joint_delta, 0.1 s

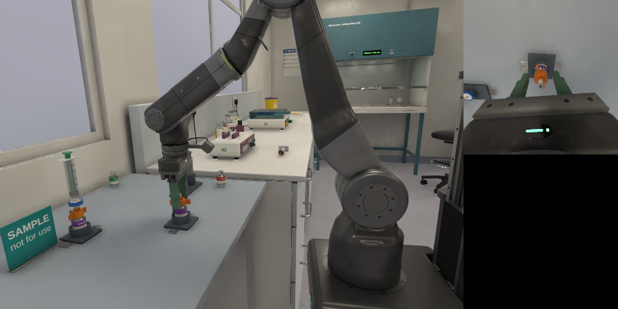R joints 0 30 94 0 56 -3, 501 -68 68, 0 0 -100, -5 100 0, 50. Torso joints 436. Camera 214 603 355, 20 -95 -23, -98 -20 -4

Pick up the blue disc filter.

R500492495500513495506
